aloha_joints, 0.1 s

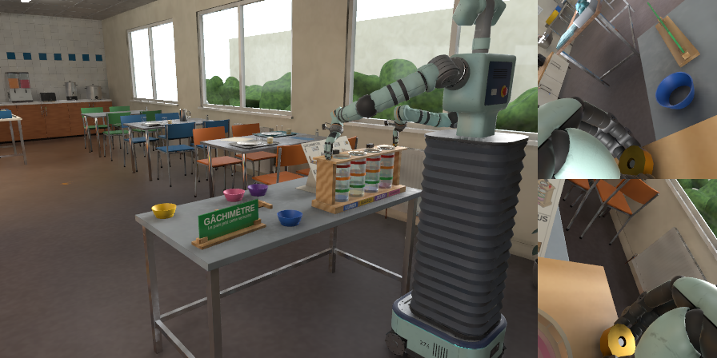R joints 34 19 -47 96 59 -146 157, 443 -138 263, 0 0 -100, 61 -79 0, 24, tips 12 21 105, 18 57 105, 3 56 105. L joints 44 49 -54 77 100 -141 -162, 452 392 263, 0 0 -100, 39 -92 0, 22, tips 14 -22 104, 18 -57 105, 4 -57 105. Torso joints 452. Base. Camera -754 1767 621, 74 -62 -25, -64 -77 -1
[0.775, 0.850, -0.939, 1.347, 1.737, -2.461, -2.821, 0.27, 0.014, -0.022, 0.104, 0.018, -0.057, 0.105, 0.004, -0.057, 0.105, 0.586, 0.340, -0.824, 1.683, 1.034, -2.540, 2.747, 0.29, 0.012, 0.021, 0.105, 0.018, 0.057, 0.105, 0.003, 0.056, 0.105, 0.452, 0.000, 0.000, 0.000]

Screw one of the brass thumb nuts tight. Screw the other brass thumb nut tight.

[0.774, 0.850, -0.939, 1.349, 1.738, -2.462, -2.822, 0.09, 0.012, -0.037, 0.100, 0.018, -0.048, 0.103, 0.004, -0.052, 0.103, 0.586, 0.339, -0.825, 1.683, 1.034, -2.542, 2.747, 0.11, 0.014, 0.025, 0.104, 0.018, 0.052, 0.105, 0.004, 0.055, 0.105, 0.452, 0.000, 0.000, 0.000]
